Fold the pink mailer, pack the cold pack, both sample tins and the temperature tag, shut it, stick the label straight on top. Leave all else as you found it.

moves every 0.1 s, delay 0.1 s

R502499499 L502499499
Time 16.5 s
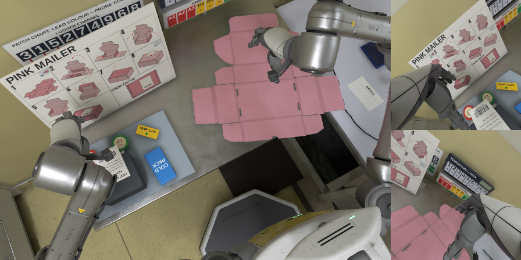C574 R547692356500600500460500591104t509490633i525612635m507613635r489613631e636673352 L430695300500600500541500409104t509510633i525388635m507387635r489387631e421699209

R502498499 L501498499
R501496499e499498501 L501495499e500498503
R501492500e499494501 L501491499e500493503
R501488500e500490501 L502487499e500489502
R502485499e500486501 L502485499e500486502
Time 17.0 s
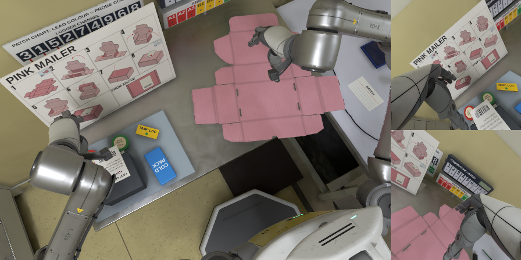C574 R547690356500600500459500591104t509490633i525612635m507613635r489613631e636671352 L430693300500600500541500409104t509510633i525388635m507387635r489387631e421698210

R502481499e500483501 L502481500e500483502
R502478499e499480500 L501477500e500480503
R502475500e499479500 L501474499e500479505
R501473500e498477500 L502472499e500478505
R501474499e498477500 L502474499e500478504
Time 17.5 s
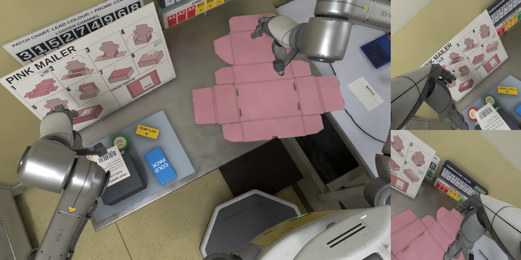C574 R547679357500600500459500591104t509490633i525612635m507613635r489613631e636662352 L430682300500600500541500409104t509510633i525388635m507387635r489387631e421688210

R502477499e499479500 L502477499e500479502
R502479499e500481501 L501479499e500481502
R501479499e499480501 L501478500e500481503
R501478499e499479501 L502478500e500480503
R502477499e499479501 L502477499e500479502
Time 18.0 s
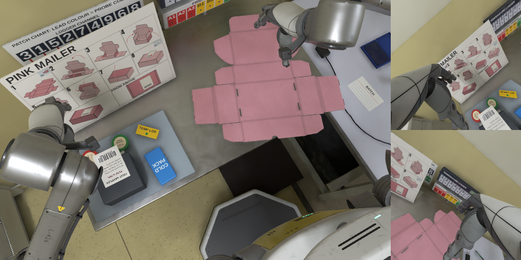C574 R547668356500600500459500591104t509490633i525612635m507613635r489613631e636650352 L430670300500600500540500409104t509510633i525388635m507387635r489387631e421677210

R502476499e500479501 L502476499e500478502
R502476500e499478500 L502475499e500478503
R502479500e500480501 L502479499e500480502
R502479499e499480501 L501478499e500480502
R501476499e499479501 L501476500e500479503
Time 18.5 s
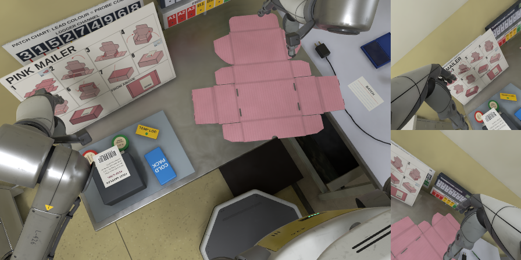C574 R547656356500600500459500591104t509490633i525612635m507613635r489613631e636639352 L430659300500600500540500409104t509510633i525388635m507387635r489387631e421665210

R501476499e499478500 L502476499e500479503
R502478499e499480500 L502478499e500480503
R502481499e500483501 L502480499e500482502
R502480500e499482501 L501480499e500482503
R501480500e499481501 L501479499e499481503
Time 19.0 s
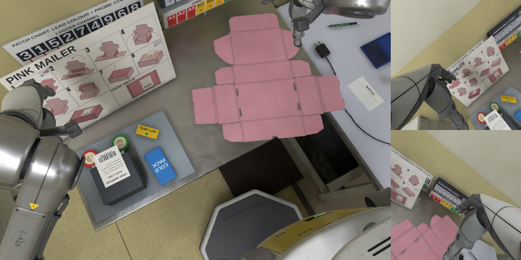C574 R547645356500600500459500591104t509490633i525612635m507613635r489613631e636628351 L430648300500600500540500409104t509510633i525388635m507387635r489387631e421654210

R502477499e499479501 L502477499e500479503
R502477499e499479501 L502477499e500478503
R502477499e499479501 L502477499e500479503
R502477499e499478500 L502476499e500479503
R502478499e499479500 L502477500e500479503
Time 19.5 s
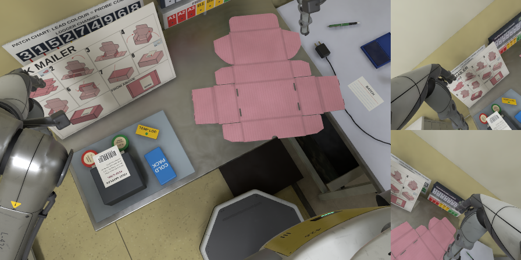C574 R547634356500600500459500591104t509490633i525612635m507613635r489613631e636617352 L430637300500600500540500409104t509510633i525388635m507387635r489387631e421643210

R502479499e499481501 L502479499e500481503
R501479499e499481501 L502479499e500481503
R501478499e499480501 L502478499e500480503
R502478499e499480501 L501477499e500480503
R502478500e500480501 L501477499e500479503
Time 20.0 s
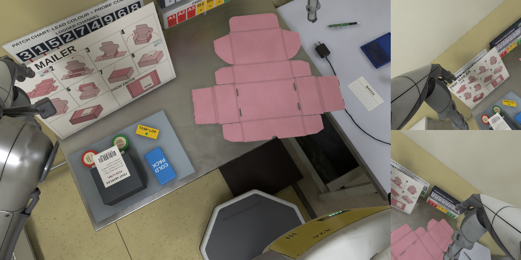C574 R547623356500600500459500591104t509490633i525612635m507613635r489613631e636605352 L430626300500600500540500409104t509510633i525388635m507387635r489387631e421632210

R502478500e500480501 L502477499e500479503
R502478499e499479501 L502477499e500479503
R502477499e499479501 L502477499e500479503
R502476499e499479501 L502477499e500479503
R502477499e499479501 L502477499e500479503
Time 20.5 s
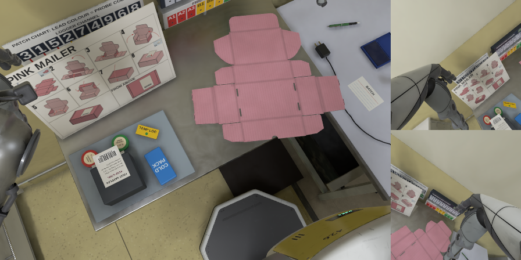C574 R547612356500600500460500591104t509490633i525612635m507613635r489613631e636594352 L430614300500600500540500409104t509510633i525388635m507387635r489387631e421621210

R502480499e500480501 L502479499e500480502
R502483499e500482501 L502482499e500482501
R502487499e500486501 L502486499e500486501
R502490499e499491501 L502490499e500491502
R502494500e499496501 L502494499e500496503
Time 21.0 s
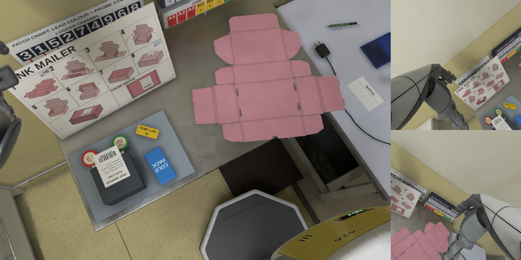C574 R547603356500600500460500591104t509490633i525612635m507613635r489613631e636584352 L430606300500600500540500409104t509510633i525388635m507387635r489387631e421610209

hold
hold
hold
hold
L502498499 B498497499
B494486495
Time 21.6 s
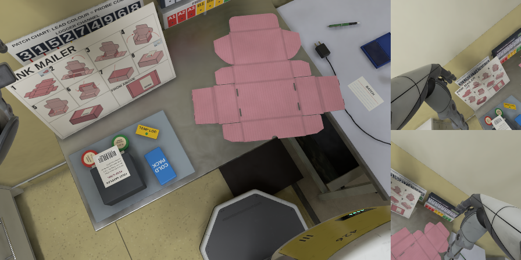C574 R547602357500600500460500591104t509490633i525612635m507613635r489613631e636583352 L430605300500600500540500409104t509510633i525388635m507387635r489387631e421609209

B487474490
B484466488
B485469489
B491481493
hold
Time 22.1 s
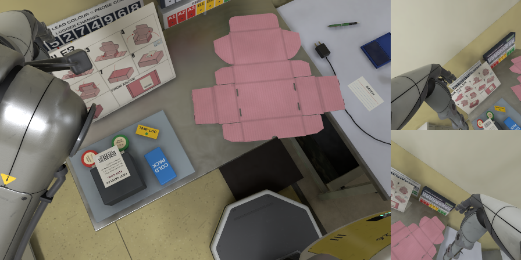C574 R571602357499600500463500593104t509490633i525612635m507613635r489613631e657583349 L453603304499600500537500407104t509510633i525388635m507387635r489387631e436609214

hold
L483506498
hold
hold
hold
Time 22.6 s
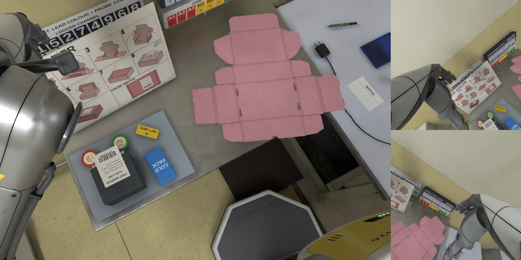C574 R564603357501600500463501593104t509490633i525612635m507613635r489613631e656583349 L445606304501600500537499407104t509510633i525388635m507387635r489387631e436609214

hold
hold
hold
hold
hold
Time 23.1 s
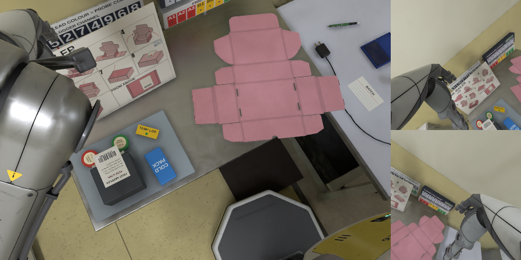C574 R567602357500600500463500593104t509490633i525612635m507613635r489613631e656583349 L448605304500600500537500407104t509510633i525388635m507387635r489387631e436609214

Li498500500m499510500r500504501
Li495500500m498537491r499525499
Li493500500m499558467r499561478
Li494500500m501549451r500562450
Lm501525461r502537445
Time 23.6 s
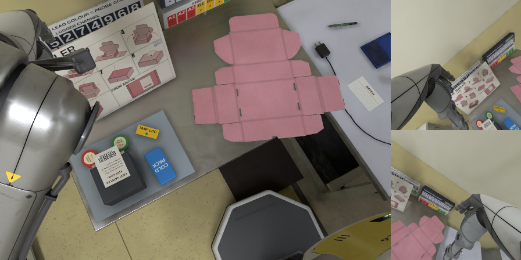C574 R567602357500600500463500593104t509490633i525612635m507613635r489613631e656583349 L449604304500600500537500407080t509510633i519388635m505439613r487436620e436609214

Lm501507483r502509465
Lm501502493r501500487
Lm500500494r500500496
hold
Ri498500500m499491500r500498500 Lm500500498
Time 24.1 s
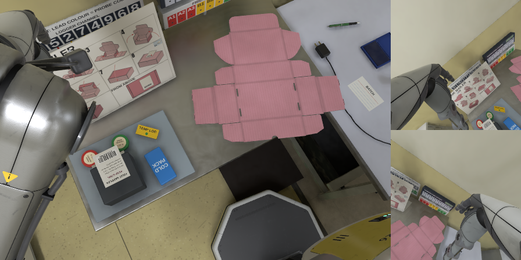C574 R567602357500600500463500593104t509490633i525612635m507613635r489613631e656583349 L448605304500600500537500407074t509510633i517388634m506453580r489457572e436609214

Ri496500500m499468493r499474500
Ri493500500m499444471r499442481
Ri494500499m501450453r500438454
Rm502471456r501463447
Ri498502499r502488465
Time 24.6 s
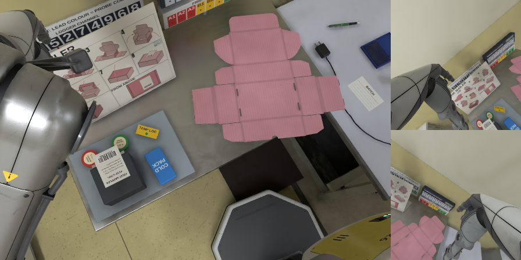C574 R567602357500600500463500593074t509490633i517609635m506552597r488547598e656583349 L448605304500600500537500407073t509510633i517388634m507453580r489457572e436609214

Rm500497490r501498487
Rm500499497r501499493
Rr500501495
R501500499
R500503497498500501500
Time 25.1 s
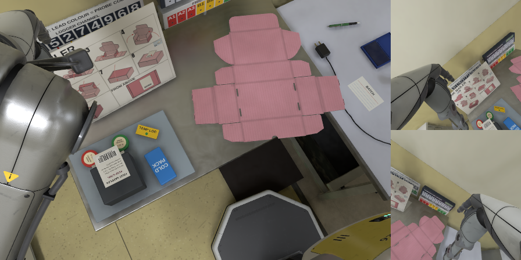C574 R567602357500600500463500593072t509490633i516610635m506547580r489543572e656583349 L448605304500600500537500407073t509510633i517388634m507453580r489457572e436609214

R498509493496501503500e502503501
R495515489493503506500e504502500
R492521484489505508500e505502500
R489528479484507510500e506504500
R488533473479510511500e508505500
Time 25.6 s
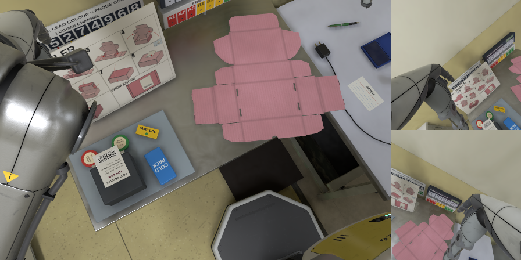C574 R562612350489598485468511594072t509490633i516610635m506547580r489544571e658584349 L448605304500600500537500407073t509510633i517388634m507453580r489457572e436609214

R489536468473513513500e511507500
R490537463467518513500e513507500
R492536460462524512500e514508500
R493534460457531511500e515509499
R494530462452537508500e517508498
